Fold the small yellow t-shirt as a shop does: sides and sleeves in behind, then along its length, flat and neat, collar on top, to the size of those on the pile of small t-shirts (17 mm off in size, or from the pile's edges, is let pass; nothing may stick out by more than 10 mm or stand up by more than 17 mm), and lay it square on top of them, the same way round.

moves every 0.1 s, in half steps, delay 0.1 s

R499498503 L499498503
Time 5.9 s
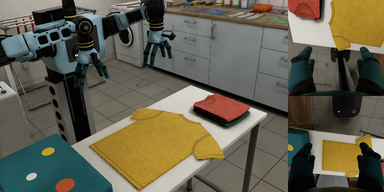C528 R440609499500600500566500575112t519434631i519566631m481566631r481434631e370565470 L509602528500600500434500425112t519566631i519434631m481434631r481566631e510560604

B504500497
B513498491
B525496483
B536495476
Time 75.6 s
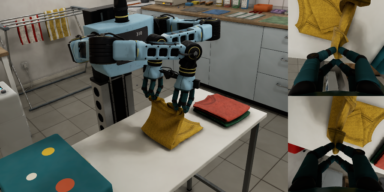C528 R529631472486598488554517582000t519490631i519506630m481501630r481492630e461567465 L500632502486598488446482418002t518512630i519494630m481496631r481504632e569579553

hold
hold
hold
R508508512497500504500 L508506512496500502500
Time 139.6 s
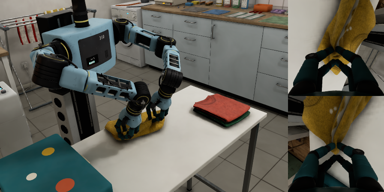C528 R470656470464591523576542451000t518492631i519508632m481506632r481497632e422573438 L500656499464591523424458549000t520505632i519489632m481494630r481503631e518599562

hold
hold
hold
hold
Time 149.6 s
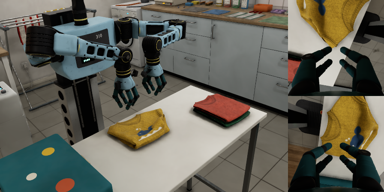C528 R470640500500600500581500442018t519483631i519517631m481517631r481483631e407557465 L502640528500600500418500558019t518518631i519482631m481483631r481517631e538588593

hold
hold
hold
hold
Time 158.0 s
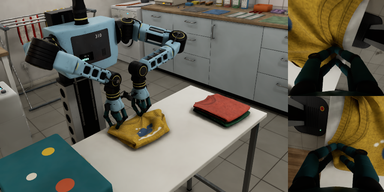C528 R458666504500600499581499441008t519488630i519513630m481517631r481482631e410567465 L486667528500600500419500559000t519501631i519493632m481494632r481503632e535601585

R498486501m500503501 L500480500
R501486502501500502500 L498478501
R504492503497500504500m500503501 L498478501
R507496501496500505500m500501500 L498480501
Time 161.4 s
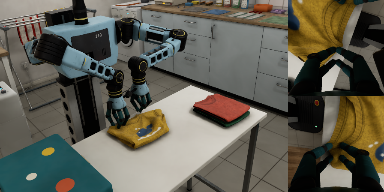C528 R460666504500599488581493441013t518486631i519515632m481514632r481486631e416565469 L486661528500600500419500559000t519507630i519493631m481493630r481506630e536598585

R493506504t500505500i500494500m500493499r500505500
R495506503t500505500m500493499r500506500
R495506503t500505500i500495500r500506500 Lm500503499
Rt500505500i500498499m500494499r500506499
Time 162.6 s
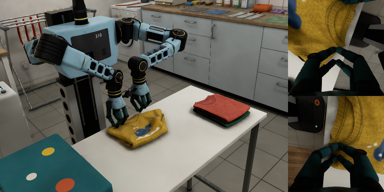C528 R460667505500599487580492441000t518501629i519510631m481508632r481495632e416565469 L486661528500600500419500559000t519507630i519494631m481493630r481507630e536598585

Lm500504499r500496499
R496506502500500500500t500526479 L498498501
Rm500454459
Lt500498499
hold
R497504499
R496498497504500500500
R498492496509500500500
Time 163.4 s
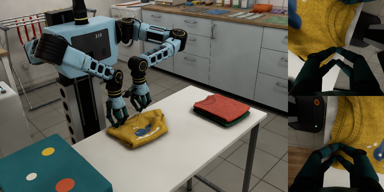C528 R459666505500599487580492441000t518501629i519510631m481508632r481495632e416565469 L486661528500600500419500559000t519507630i519494631m481493630r481507630e536598585

R497486495512498501500
R499480494513498500500r500543458
R499476494513500500500m500458461
R500476496513500500500
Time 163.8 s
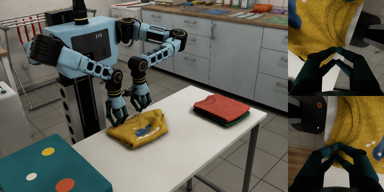C528 R460664504500600494581497441000t518501629i519510631m481505631r481496632e412565467 L486661528500600500419500559000t519507630i519494631m481493630r481507630e536598585

R500480496511500499500
R500484496509500500500
hold
hold
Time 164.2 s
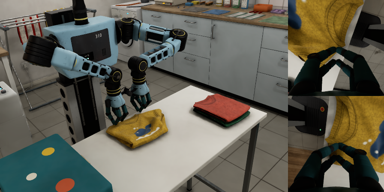C528 R460661503500600500581500441000t518501629i519510631m481505631r481496632e408565465 L486661528500600500419500559000t519507630i519494631m481493630r481507630e536598585

Rt500525480r500542459 Lr500497498
Rt500522482i500459467m500460465r500540463 Lm500503498
Rt500517487i500466475m500466473r500533472
Rt500512491i500473483m500474481r500526480
Rt500506496i500483491m500482489r500517488 Lm500503499
Rt500500499i500493496m500492495r500508494
R496500502t500497501i500500499m500499499r500502498
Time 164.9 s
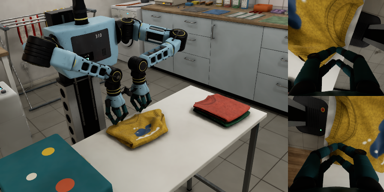C528 R460661503500600500581500441000t518498629i519509630m481505630r481495631e408565465 L486661528500600500419500559000t519507630i519494631m481493630r481507630e536598585

Rt500497500r500502498
hold
R498500501m500498499
Rt500511494i500482490m500482488r500520488
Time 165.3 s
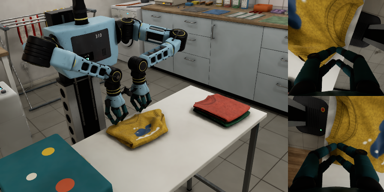C528 R459661503500600500581500441000t518495629i519510629m481506630r481493630e408565465 L486661528500600500419500559000t519507630i519494631m481493630r481507630e536598585

Rt500522485i500468476m500468473r500534472
R499500498t500495502i500504502m500503501r500497501 L500500500
R505502488i500506503m500506502r500496502 L507502492
R513504478t500493503m500507502r500495502 L515506481
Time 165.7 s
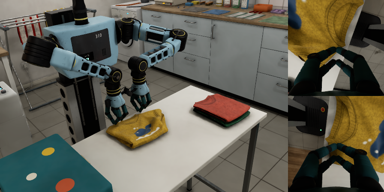C528 R460661502500600500581500441000t518494629i519509629m481507630r481493630e408565464 L487661527500600500419500559000t519507630i519494631m481493630r481507630e536598585

R519504468t500497502i500503502m500504501e499506498 L520508474
R520506465i500500501r500499501e502506499 L522510473
R516512474t500497500i500501500m500503500r500498500 L515512481
R507518487t500511493i500481489m500483490r500519489 L507516492r500496499
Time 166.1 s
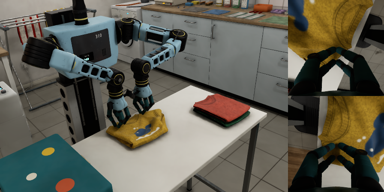C528 R463662497500600500581500441006t518490631i519512631m481511631r481490631e408566464 L490663523500600500419500559000t519507630i519494631m481493630r481507630e536598584

R501522497t500523485i500465475m500466476r500535474 L502520499i500503498
R498522501t500529479i500460465m500460465r500540463 L498520501t500489497i500512494m500512495r500484495
R496516505t500525483i500465470m500464469r500536467 L496514505t500477488i500529480m500529481r500467480
R493510508 L493508508t500468478i500541463m500541464r500456462
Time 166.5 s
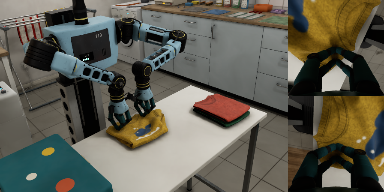C528 R463666497500600500581500441000t518495627i519505627m481505627r481496628e409568464 L490666523500600500419500559000t519504630i519494630m481494630r481504631e535600584

R488502513t501524484m500464470r500536468 L489504514t500468476i500543460m500542461r500456458
R486500516 L485502519m500543461r500457459
R485500519 L481502521t500469477
R483500520r500537468 L480500523i500544460
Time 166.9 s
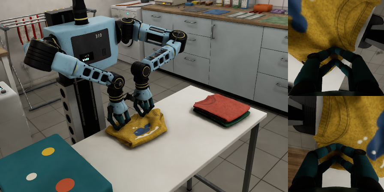C528 R461666499500600500581500441000t519495627i519505627m481505627r481496628e409568464 L489666525500600500419500559000t519502629i519494630m481494630r481503630e535600584

R481500521t500525484i500464471m500463470 L479500524r500457459
R481500521 L479502524t500469477
R481500521i500464470 L480502523t500468478i500545460m500544461r500456459
R483500520m500463469r500537467 L481502521
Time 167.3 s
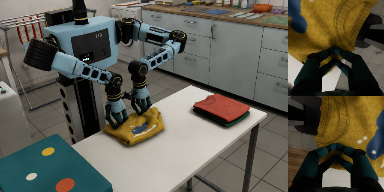C528 R459666502500600500581500441000t519496628i519505628m481505628r481496628e409568464 L485666529500600500419500559000t519502630i519493631m481494630r481503631e536601585

R484500517 L483500520
R488500515e505494504 L486502516t500469477i500546459r500456458
L490502512t500469476
hold
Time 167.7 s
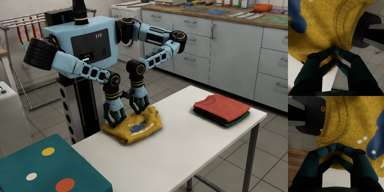C528 R457666505500600500581500441000t519496628i519505628m481505628r481496628e409567465 L483666531500600500419500559000t519501630i519492632m481494631r481502631e536601586

R496500502
hold
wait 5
R495488498501502497500t500522485i500467473m500466472r500535471 L503490505498502501500t500472479i500544462m500542464r500459462
R491474496503504496500t500508495i500483489m500482489r500518488 L506476508497506504500t500489492i500526483m500524484r500478483
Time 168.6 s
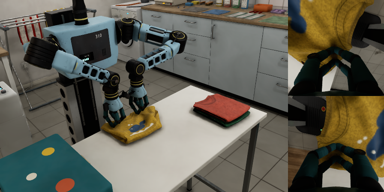C528 R457666505500600500581500441000t519496628i519505628m481505628r481496628e409566465 L483666531500600500419500559000t519501630i519492632m481494631r481502631e536601586

R486462489504508495500t500488502i500509501m500508501r500491501 L513462512496508505500t500514500i500496497m500495498r500508498
R481454485506510495500t500480503i500520503m500520503r500479502 L518454513496510505500t500522501i500483500m500481501r500523500
R475452477506512495500t500481503i500521503 L525452519494512505500t500521501m500481501
R469452471508514494500t500488502i500516503r500484502 L533452521494514505500
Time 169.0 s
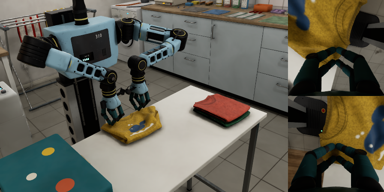C528 R455660503503600502578499437015t519482630i519514629m481515630r481486630e400563462 L485661533497600497422500563013t519516631i519486630m481486630r481513631e538597592

R463456463508514494500 L544454525492514506500i500492500
R459460458508514494500 L552458527493514508500
R453468452508514494500e384528483 L560466530493514508500
R451474448508514494500e376548487 L564472533495514507500
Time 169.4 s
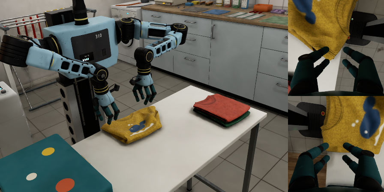C528 R449653496507600507573499432034t519475631i519525631m481525631r481475631e384563460 L493653537493600493427500569034t519525631i519475631m481475631r481525631e539593606

R448484446506514495500e380552494 L566480533494514505500
R449490443506512495500e388546505 L566486532494512505500
R451494448504510495500e403546511 L562492529496510505500
R459498456503508496500 L554496526497508504500
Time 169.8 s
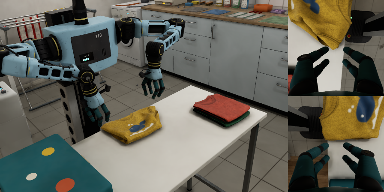C528 R441650488512599510568500426034t519475631i519525631m481525631r481475631e364571460 L503650542488599490433500574035t519525631i519474631m481474631r481526631e537589620

R471500470502506499500 L536498518498506501500
hold
hold
L501500502
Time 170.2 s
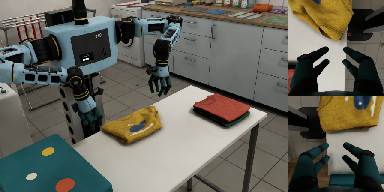C528 R437650483513598512565500424034t519475631i519525631m481525631r481475631e358574461 L509650545487599489435500576035t519525631i519474631m481474631r481526631e535589625

hold
hold
B497500500
B487501500
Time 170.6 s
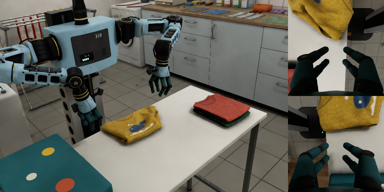C528 R437650483513599511565500424034t519475631i519525631m481525631r481475631e358574461 L509650545487599489435500576035t519525631i519474631m481474631r481526631e535589625

B473502500
B460503501
B449503501
B442504501
